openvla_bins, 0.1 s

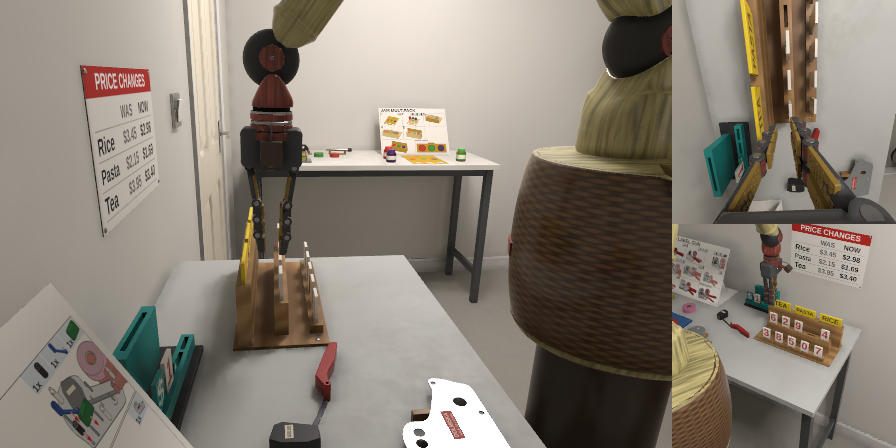R -104 25 763, -3 96 29, 99 0 12, 21. Base. Camera 430, 2 -95 -30

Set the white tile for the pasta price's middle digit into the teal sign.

129 139 134 128 127 128 41 128 128 128
